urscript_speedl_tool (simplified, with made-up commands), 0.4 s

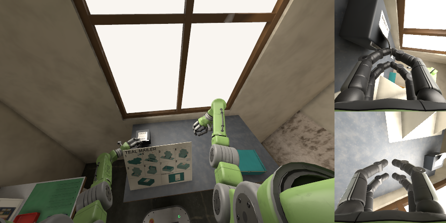R 219 681 468, -34 93 -11, -94 -35 -2, 8, tips 19 -12 147, 18 12 146, -18 11 147, -18 -11 147. L -216 780 449, 70 26 67, 19 -97 18, 0, tips 18 6 146, 18 -6 146, -18 -5 146, -18 6 146. Base. Camera 892, 0 71 71, 100 0 0

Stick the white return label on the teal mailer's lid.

right: speedl(in_tool([0.000, 0.000, 0.000, 0.00, 0.00, 0.00]), a=5)
right: rq_move(240)
right: set_thumb([0.000, 0.000, 0.000])
right: set_index([0.000, 0.000, 0.000])
right: set_middle([0.000, 0.000, 0.000])
right: set_ring([0.000, 0.000, 0.000])
left: speedl(in_tool([0.047, 0.182, -0.013, 0.04, 0.01, 0.00]), a=5)
left: rq_move(255)
left: set_thumb([0.000, -0.019, -0.014])
left: set_index([0.000, 0.026, -0.024])
left: set_middle([0.000, 0.027, -0.024])
left: set_ring([0.000, -0.027, -0.023])
set_base([0.000, 0.000, 0.000])
